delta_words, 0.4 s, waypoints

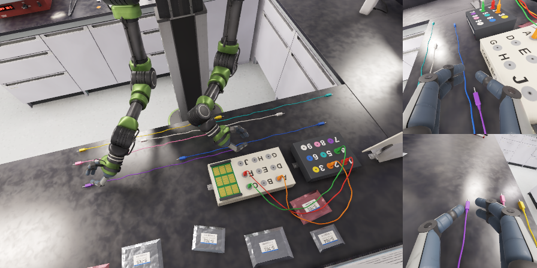R -502 844 314, -83 53 -20, -36 -22 91, 20, tips 0 -19 145, 12 18 147, -12 18 147. L 135 842 467, 85 52 11, -2 24 -97, 20, tips 0 19 145, 12 -18 146, -12 -18 146. Base. Camera 920, -5 86 51, 100 6 0

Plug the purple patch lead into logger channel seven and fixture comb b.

R right 1 up 1 away 1 tipaway 0 open 1i500499500m500501500 L right 1 away 1 tipaway 0 close 1t500499499i500501500m500500500 B499465500
